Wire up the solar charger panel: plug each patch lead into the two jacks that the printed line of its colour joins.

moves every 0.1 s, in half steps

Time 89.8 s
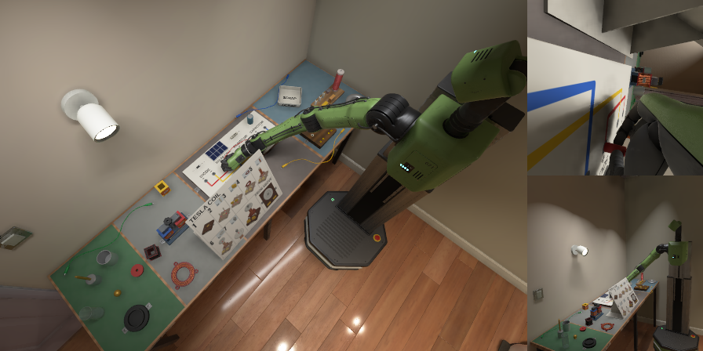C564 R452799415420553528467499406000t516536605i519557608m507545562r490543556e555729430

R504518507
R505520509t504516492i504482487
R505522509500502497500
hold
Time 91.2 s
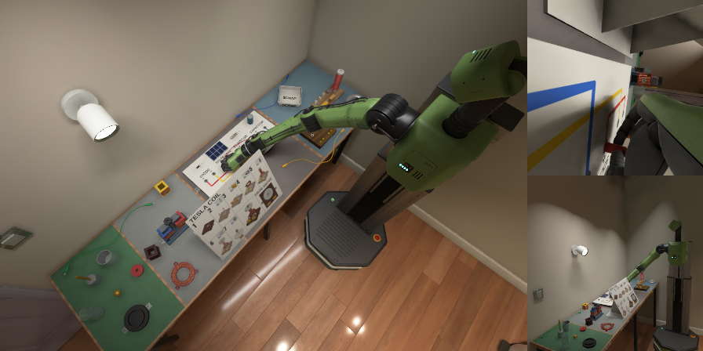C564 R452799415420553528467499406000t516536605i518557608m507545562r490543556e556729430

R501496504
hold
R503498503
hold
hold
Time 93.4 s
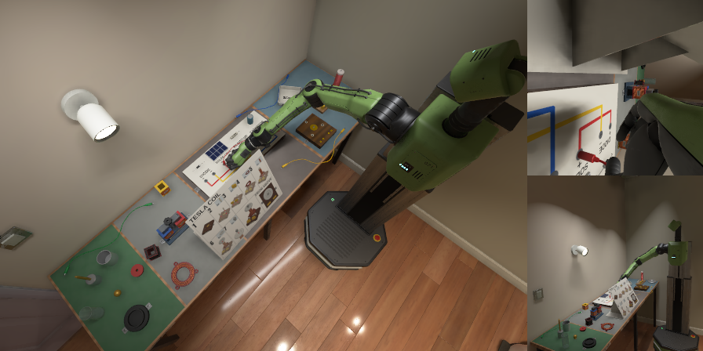C564 R462785412427563526472507404013t517527606i517567607m507544574r490540566e556710449

hold
hold
hold
R489484493496498501500
R478466487490500501500
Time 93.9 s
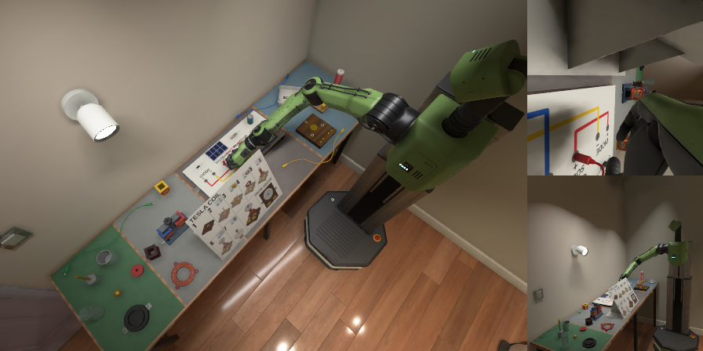C564 R461783411427564524473506404013t517527606i517567607m507544574r490540566e556709450

R466448481486500502500
R459436479482502500500
R449424483479504500500
R444416487477508498500
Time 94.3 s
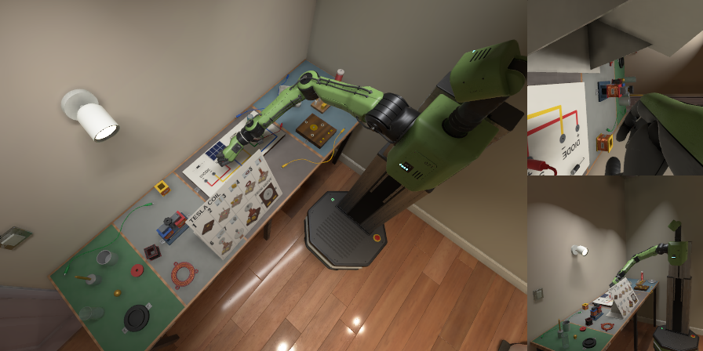C564 R452769407428567517471492405013t517527606i517567607m507544574r490540566e550701450

R441414492476512499500
R442414496475516498500
R446420501473520496500
R452428501471522496500
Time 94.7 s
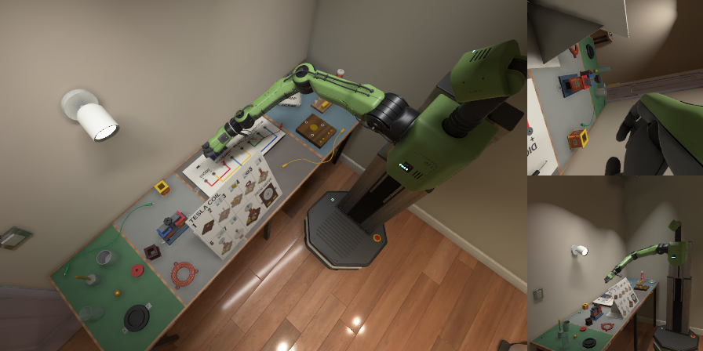C564 R441752406431571513459476412013t517527606i517567607m507544574r490540566e543691448

R462440501471522496500
R470450499472522495500
R478460495471522493500
R484468493471522493500
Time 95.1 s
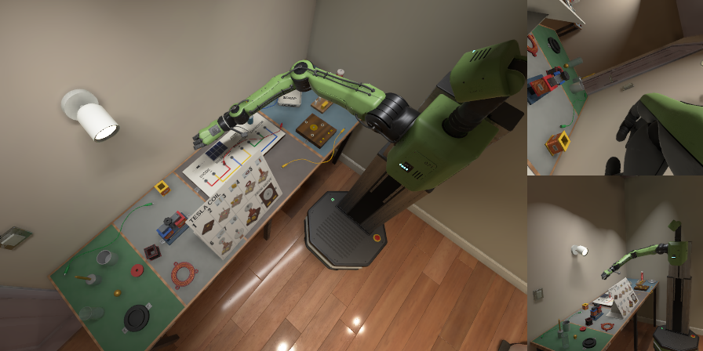C564 R435743406436577507445461426013t517527606i517567607m507544574r490540566e540687447

R488476489471520493500
R494482487471520493500
R499488480471520490500
R505490475471520490500
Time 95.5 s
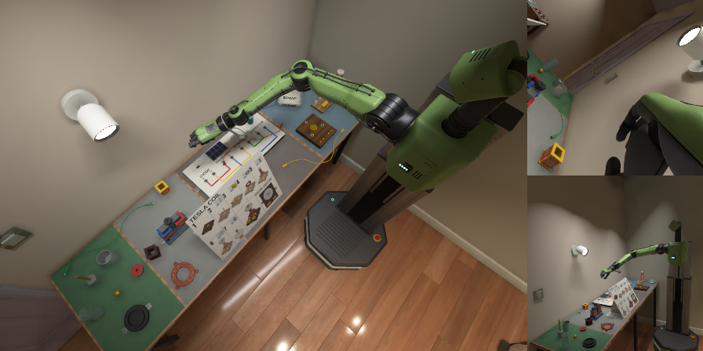C564 R434740402442581500432452445013t517527606i517567607m507544574r490540566e540686447

R511496470471520490500
R516496466471520490500
R522502464471520490500
R525500461471520490500
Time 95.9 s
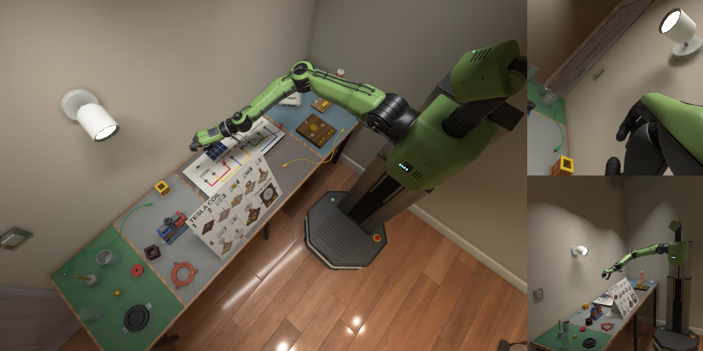C564 R438739395447584491422447466013t517527606i517567607m507544574r490540566e540687447

R527502461471518490500
R527502464473518489500
R525504471477516491500
R522502476481514493500
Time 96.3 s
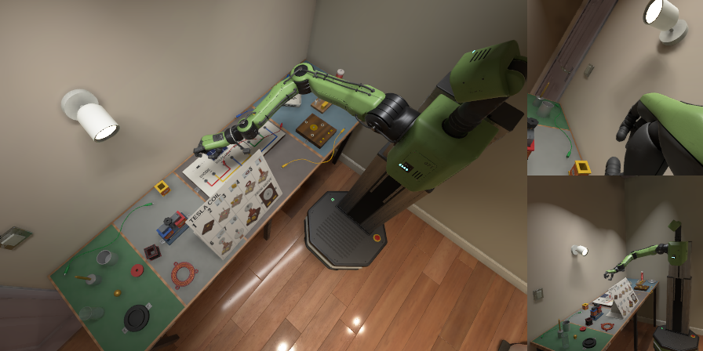C564 R443740388451585481416448486013t517527606i517567607m507544574r490540566e541689447

R512500487488508495500
hold
R502500499500500500500
hold
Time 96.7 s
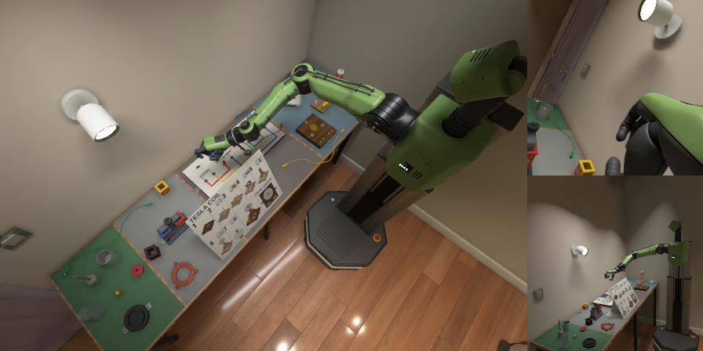C564 R445740386452585479415449490013t517527606i517567607m507544574r490540566e541690447

hold
R506486485498498501500
R511474467497496503500
R520462449495494504500
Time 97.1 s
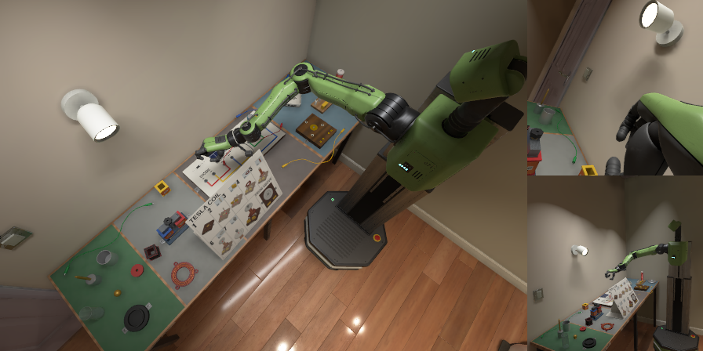C564 R446737383451584478415448490013t517527606i517567607m507544574r490540566e540689447

R531456437494492505500
R545456429495490504500
R560464426494490502500
R573476428494488500500
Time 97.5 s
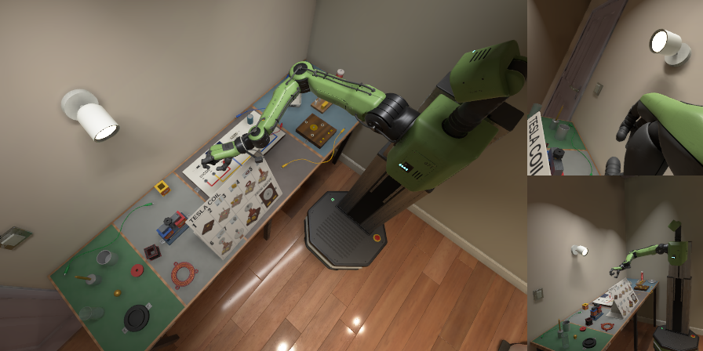C564 R456728367451582471417445486013t517527606i517567607m507544574r490540566e539687446

R582488433493486495500
R590504443495486491500
R594516453497488490500
R596528461497488487500
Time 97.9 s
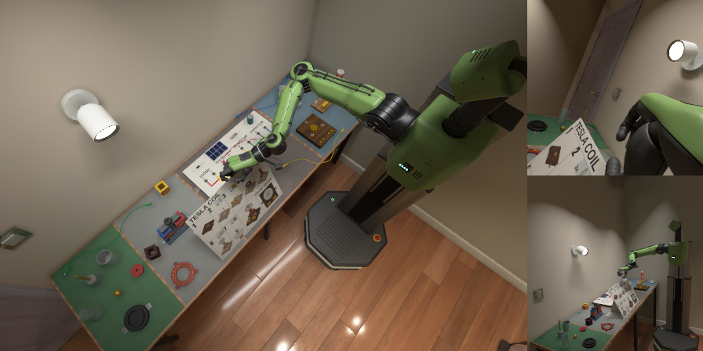C564 R475730356459584464416450480013t517527606i517567607m507544574r490540566e540688447

R596536471498488486500
R595544483500490482500
R593550492499492480500
R591554499500494479500
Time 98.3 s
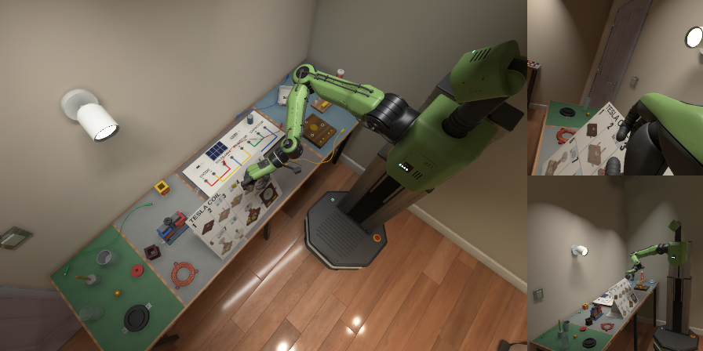C564 R495739352472588461411461475013t517527606i517567607m507544574r490540566e544692449

R587558508502496477500
R585560517503498476500
R583562524505500475500
R581562534507504474500
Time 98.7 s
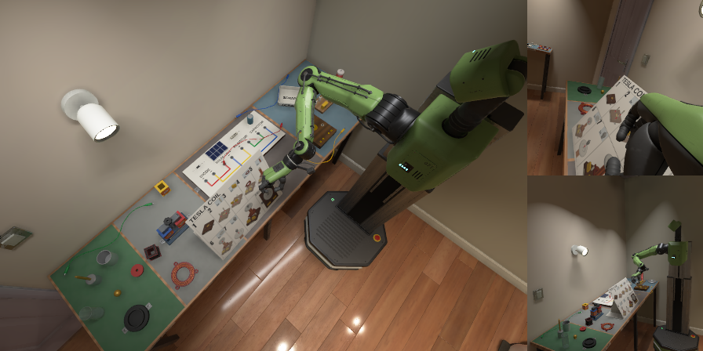C564 R513752356487592463406476474013t517527606i517567607m507544574r490540566e550697452

R576562543508508475500
R569562551512512477500
R566560560515514477500
R559556570519518479500
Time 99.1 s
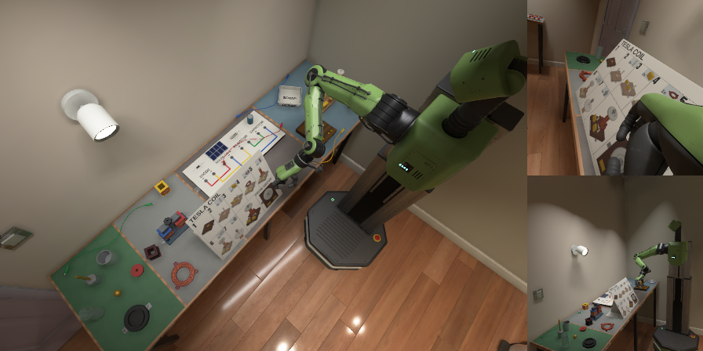C564 R528764367500596472402494481013t517527606i517567607m507544574r490540566e558700457

R552552577521520482500
R545546582524522485500
R538540586527524488500
R529534588529524491500
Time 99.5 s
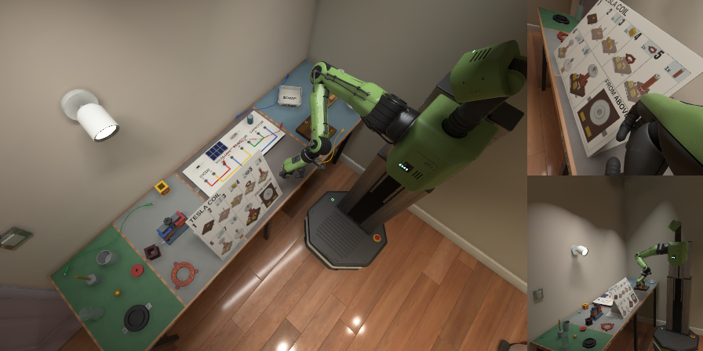C564 R537774384506599488400506498013t517527606i517567607m507544574r490540566e563698460

R522530589532524494500
R516524588531524497500
R512520586530524498500
R507518589531524500500
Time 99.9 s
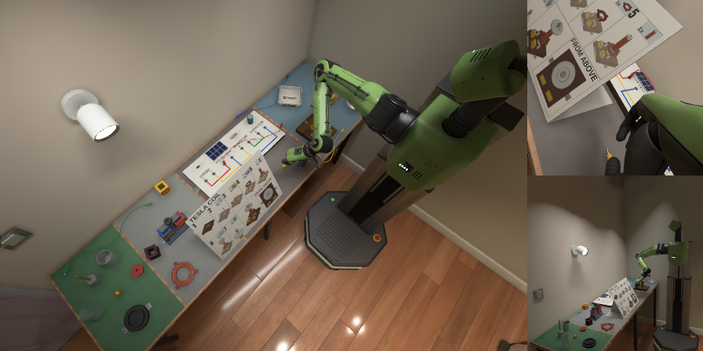C564 R539779403508599508402506517013t517527606i517567607m507544574r490540566e566697462

R502516587531524503500
R500512587531524503500
R497508586532522504500
R494506586531522506500
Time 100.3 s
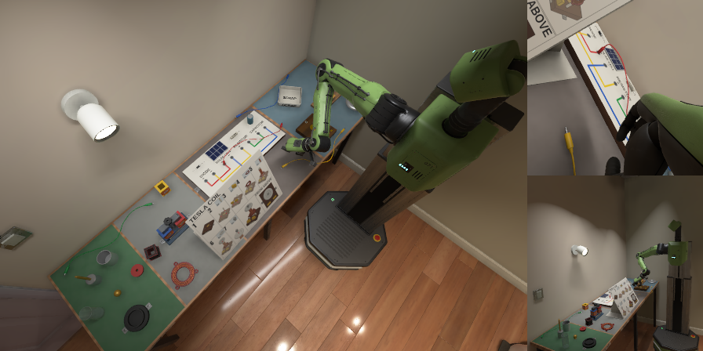C564 R539781422508595529406498533013t517527606i517567607m507544574r490540566e569697463

R492504587531522506500
R491502589532522507500
R490498587532522507500
R490496587531522508500
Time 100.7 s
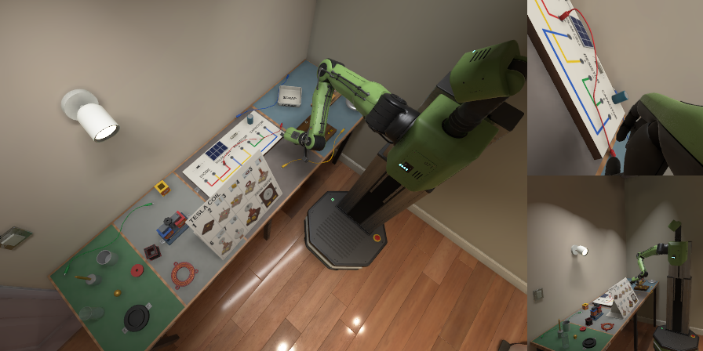C564 R538781441510587548413485546013t517527606i517567607m507544574r490540566e570697464

R488494586531522508500
R489492583529520510500
R491490576526518509500
R493488563522514508500
